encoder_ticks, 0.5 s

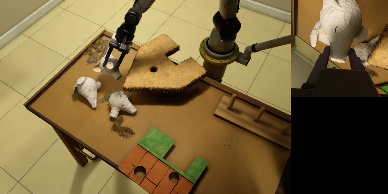R joints 44 9 30 101 28 13 85, 373 -325 161, 42 -26 -87, -33 85 -42, 38. Camera 872 216 983, -45 -33 -83, -56 83 -3
2549,2147,2388,3193,2370,2194,3013,38

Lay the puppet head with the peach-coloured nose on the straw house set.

2548,2093,2319,3252,2173,2271,2965,1
